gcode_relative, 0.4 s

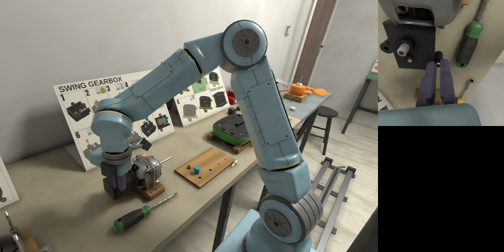R 421 244 89, -1 0 -100, -95 -30 0, 8. Base. Camera 16 458 509, 57 -67 -47, -73 -68 7

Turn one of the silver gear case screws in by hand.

G91 G1 X0.7 Y3.2 Z-0.1 A0.0 B-0.3 C-48.2 S0.0
